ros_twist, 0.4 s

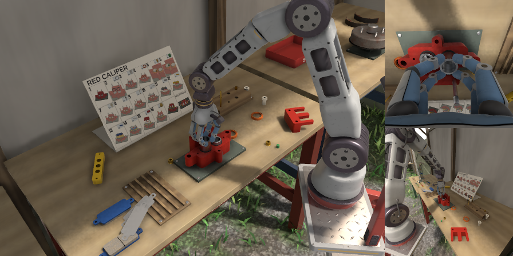R 740 -125 929, 0 0 -100, 66 75 0, 13, tips 19 -14 145, 18 15 145, -18 14 145, -18 -14 146. Base. Camera 626 873 1752, 12 -78 -61, -99 -12 -5

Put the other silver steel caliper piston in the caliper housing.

twist: {linear: {x: -0.001, y: -0.001, z: -0.070}, angular: {x: 0.00, y: 0.00, z: 0.00}}
gripper: {position: 0.000}
thumb: {thumb_x: 0.000, thumb_y: 0.000, thumb_z: 0.000}
index: {index_x: 0.000, index_y: 0.000, index_z: 0.000}
middle: {middle_x: 0.000, middle_y: 0.000, middle_z: 0.000}
ring: {ring_x: 0.000, ring_y: 0.000, ring_z: 0.000}
cmd_vel: {linear: {x: 0.000, y: 0.000}, angular: {z: 0.000}}
